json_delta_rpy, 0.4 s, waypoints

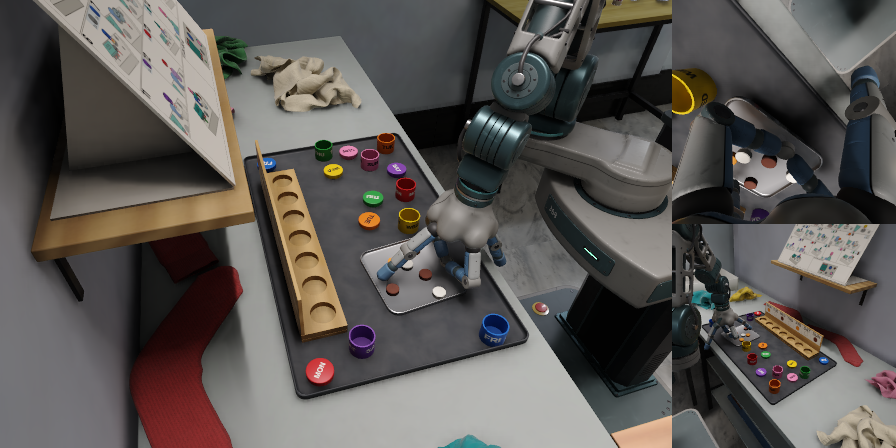R 417 33 9, 16 -1 -99, 2 100 0, 16, tips 0 -17 127, 112 0 148, 0 18 127, -110 0 150. Base. Camera 746 526 650, -20 -70 -69, -96 28 -1

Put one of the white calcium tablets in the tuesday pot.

{"arm": {"position": {"x": 0.0, "y": 0.0, "z": 2.9}, "grip": 0.08, "thumb": {"thumb_x": 0.0, "thumb_y": 0.8, "thumb_z": -0.9}, "index": {"index_x": -0.8, "index_y": 0.0, "index_z": 0.6}, "middle": {"middle_x": 0.0, "middle_y": -1.8, "middle_z": -1.9}, "ring": {"ring_x": -2.0, "ring_y": 0.0, "ring_z": -1.0}}}
